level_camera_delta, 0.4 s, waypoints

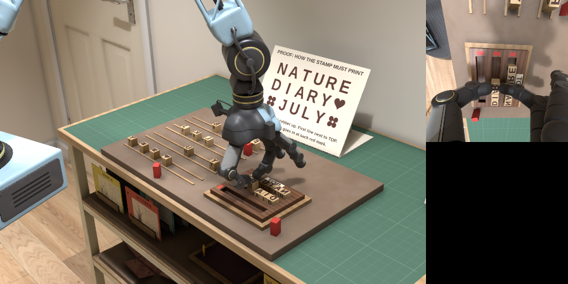R 52 629 1044, 3 100 2, 76 -4 65, 10, tips 0 -21 158, 30 113 166, 0 13 160, -30 113 166. Camera 695, -2 46 89, 100 5 0

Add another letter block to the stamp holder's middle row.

R500502500499500500490t500501499i500500500m500498499r500500500
